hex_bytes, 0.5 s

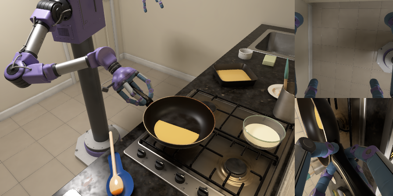R -31 591 799, 66 59 -47, 17 49 85, 25, tips 0 -28 177, 13 2 178, 0 16 178, -32 1 178. L 72 389 1700, 40 92 1, 12 -4 -99, 195, tips 0 110 179, 110 0 179, 0 -110 179, -110 0 179. Camera 710, -2 59 81, 100 3 0

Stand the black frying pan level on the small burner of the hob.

7FF7FF7FA82C7ED7C5F3B80080080080F7F3802800800800800800800800801800800800800000800800800800800800800800800800800800
